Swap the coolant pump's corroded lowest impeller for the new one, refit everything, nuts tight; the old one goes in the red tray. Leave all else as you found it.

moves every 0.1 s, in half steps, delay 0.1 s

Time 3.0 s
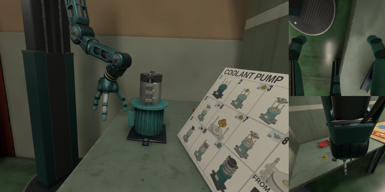C513 R460562431500600500587500451148t500416653i573542653m427542653e425478455

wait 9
R500500500500504500500
R500500500500518500500t500506500i495497500m505497500
R500500500500538500500t500512500i490494500m510494500
R500500500500564500500i490494500m510494500
R500500500500582500500t500509500i491495500m509495500
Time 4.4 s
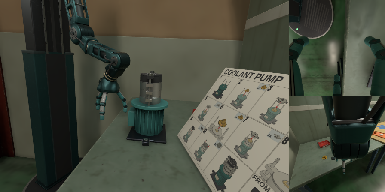C513 R460562431500600500571500429131t500426653i564537653m436537653e424478454

R499500498500590500500t500506500i491495500m509495500
R499500498500594500500t500505500i491495500m509495500
R500500500502594499500t500505500i491495500m509495500
R498500501501594497500t500507500i491495500m509495500
R498500501499594498500t500508500i490495500m510495500
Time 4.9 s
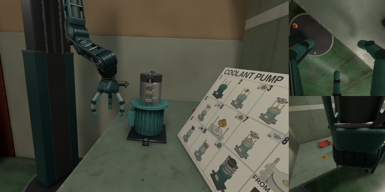C513 R460562431500600500494500400106t500435653i551530653m449530653e416479457

R498500501500594500500t500508500i490494500m510494500
R500500500500590500500t500508500i490494500m510494500
R500500500500584500500t500508499i490494495m510494495
R498500501499566498500t500508499i490494490m510494490
R498496501499544498500t500508500i490494486m510494486
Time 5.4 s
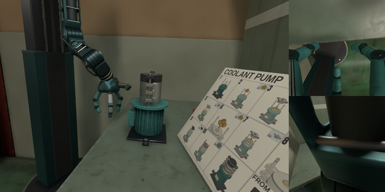C513 R460562431500600500426500433073t500448652i536521649m464521649e408480466

R500480500500522500500t500511496i490494488m510494488
R500460500t500512492i490494492m510494492
R500434500t500511489i490494497m510495497
R500414500t500512488i491495499m509495499
R500402500t500511492i495497500m505497500
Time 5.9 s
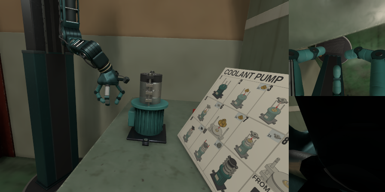C513 R460549431500600500420500440039t500465641i521512637m479512637e404480470

R500398500t500509495i495497500m505497500
R500396500t500506498
R500398500t500505500
R500398500t500504500
R500400500t500506500
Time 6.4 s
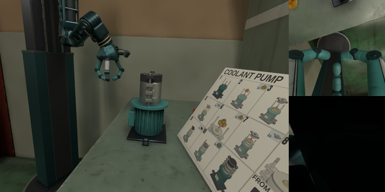C513 R460522431500600500420500440024t500476637i516509637m484509637e404480470

R509416504500502500500t500501500
R524436509501506502500t500503498i496498497m504498497
R550460522501514502500t500502500i500500499m501500500
R575476533501522502500t500503499i497498498m503498498
R595484544500530500500t500504498i495497497m505497497
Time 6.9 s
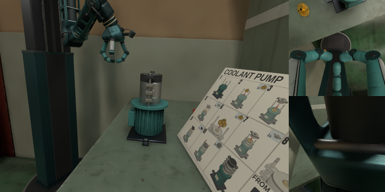C513 R469507435499600500414500449018t500481636i514508635m486508636e410480464

R610484549499532498500t500501501i501501502m498501501
R612484557499526498500t500500501i503502502
R612482564502516499500
R607482572502496499500m498501501
R599484578501472497500
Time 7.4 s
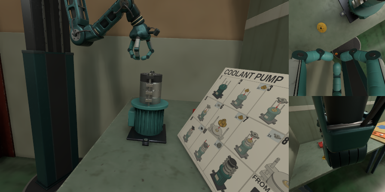C513 R498503451499600500407499463020t500482636i516509636m484509636e427478460

R588484590501442497500
R579484600501420497500
R572486604500404500500
R568486604502398499500
R564486601502398499500
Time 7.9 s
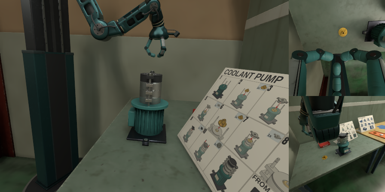C513 R519499476499600499453499412020t500482636i516509636m484509636e451469464

R561488596502402499500
R551488583502416499500
R540490565503434498500
R526492545502454499500
R516494528502472499500
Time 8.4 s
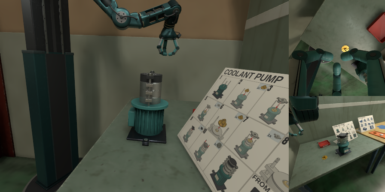C513 R531497496500600499519499402020t500482636i516509636m484509636e470453472

R508498514502486499500
hold
hold
hold
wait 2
B500500497
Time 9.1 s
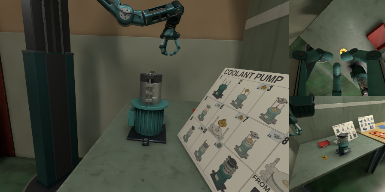C513 R532496498500600500525500403020t500482636i516509636m484509636e472451473

B500500490
B500500482
B500500475
R501498497 B500500469
B500500462
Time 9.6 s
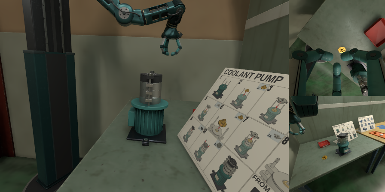C513 R533496488500600500519500402020t500482636i516509636m484509636e472451467

R501500497 B500500456
B500500449
R499500498 B500500443
B500500438
R499500499 B500500434
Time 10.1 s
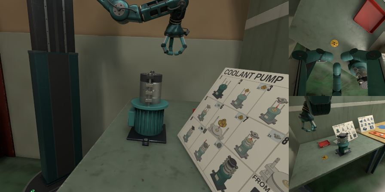C513 R533496460500600500500500400020t500482636i516509636m484509636e469451452

B500500430
B500500425
B500500421
R498498499 B500500418
B500500416
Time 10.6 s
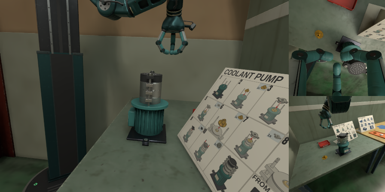C513 R524496422500600500472500404020t500482636i516509636m484509636e459451431

B500500414
B500500413
R500500500 B500500412
B500500412
R500500500500502500500 B500500413
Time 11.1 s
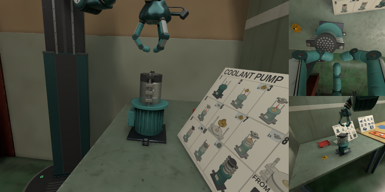C513 R500496383500600500444500417020t500482636i516509636m484509636e442451412

B500500413
B500500416
B500500418
B500500421
B500500424
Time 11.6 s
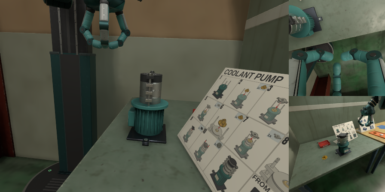C513 R467496354500600500421500439020t500482636i516509636m484509636e421451399

B500500428
B500500433
B500500438
B500500444
B500500450
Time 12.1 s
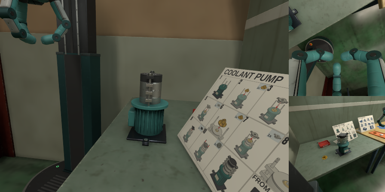C513 R436496339500600500409500460020t500482636i516509636m484509636e402451394

R503500501 B500500456
B500500461
R503500501500498500500 B500500468
B500500475
B500500482
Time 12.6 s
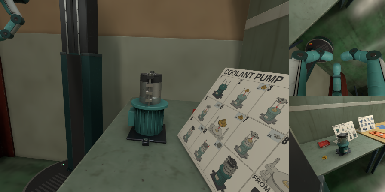C513 R418496335500600500404500471020t500482636i516509636m484509636e391451394

R503500501 B500500490
B501500496
B508500500
B520500500
B533500500
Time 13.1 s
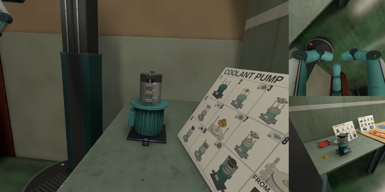C513 R415496332500600499404500473020t500482636i516509636m484509636e388451391

B544500500
B554500500
B561500500
B565500499
B566500499
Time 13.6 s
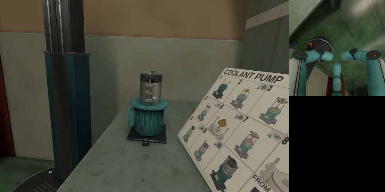C513 R400496306500600500404500473020t500482636i516509636m484509636e374451366

B566500499
B562500499
B557500499
B548500499
B538500500
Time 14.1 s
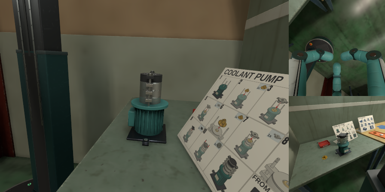C513 R384497278500600500404500474020t500482636i516509636m484509636e359451338

B525500500
B513500500
B503500502
B499500509
B499500518
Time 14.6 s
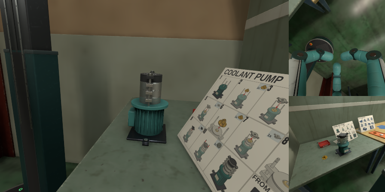C513 R382496273500600500404500473020t500482636i516509636m484509636e356451332

B500500526
B500500534
B500500541
R502500499 B500500548
R503498503 B500500555
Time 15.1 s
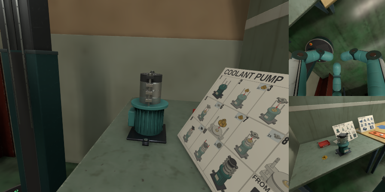C513 R400496277500600500408500461020t500482636i516509636m484509636e367451333

B500500561
B500500567
R500500500 B500500572
B500500576
B500500580
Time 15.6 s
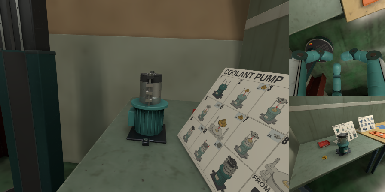C513 R433496292500600500421500439020t500482636i516509636m484509636e387451338

B500500583
R502500502 B500500585
B500500586
B500500586
B500500586
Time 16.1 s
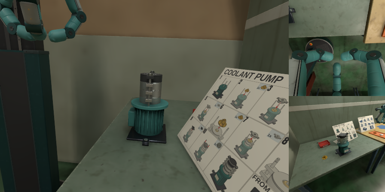C513 R467496322500600500443500418020t500482636i516509636m484509636e409451351

B500500585
B500500583
B500500580
B500500577
R498500499 B500500572
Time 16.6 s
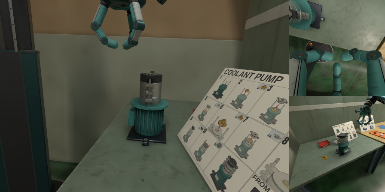C513 R489496358500600500470500405020t500482636i516509636m484509636e425451369

B500500567
B500500561
B500500555
B500500549
R498500499 B500500542
